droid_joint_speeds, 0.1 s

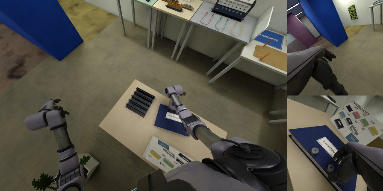R joints 14 12 56 24 -106 -162, 319 -364 844, 0 0 -100, -90 43 0, 38, tips 15 20 124, 23 73 126, 5 73 126, -11 40 66, -27 38 59. L joints 14 23 96 10 -68 27, 575 432 1112, 14 -6 -99, -92 -39 -11, 96, tips 15 12 123, 26 -105 124, 5 -106 125, -16 -106 122, -40 -102 103. Torso joints 679. Base. Camera 212 -21 1766, 34 -14 -93, -37 -93 0

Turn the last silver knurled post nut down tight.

[0.10, -0.01, -0.31, -0.02, 0.20, -0.06, 0.68, 0.000, 0.024, 0.000, -0.004, -0.035, -0.005, 0.000, -0.030, -0.005, 0.000, 0.000, 0.000, 0.000, 0.000, 0.000, 0.00, 0.00, 0.00, 0.00, 0.00, 0.00, 0.00, 0.000, 0.000, 0.000, 0.000, 0.000, 0.000, 0.000, 0.000, 0.000, 0.000, 0.000, 0.000, 0.000, 0.000, 0.000, 0.000, 0.000, 0.000, 0.00]
